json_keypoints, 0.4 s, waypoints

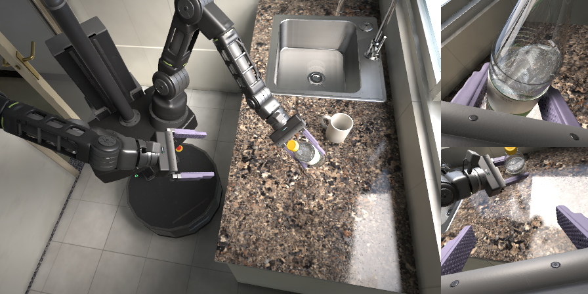R 444 112 300, 29 79 -54, 90 -42 -14, 110. L 595 405 159, 91 12 -40, -13 -82 -56, 59. Camera 812 -9 1001, -45 21 -87, 57 81 -10
{"right": {"points": [409.2, 16.7, 364.5, 385.4, 139.1, 309.0, 502.2, 84.7, 291.4]}, "left": {"points": [485.7, 390.7, 206.3, 589.7, 373.2, 136.9, 600.2, 437.6, 180.9]}}

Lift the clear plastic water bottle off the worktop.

{"right": {"points": [425.4, 121.1, 385.7, 400.3, 239.9, 323.5, 516.0, 183.7, 305.1]}, "left": {"points": [455.8, 411.5, 213.6, 560.0, 397.7, 144.3, 573.7, 451.8, 196.0]}}
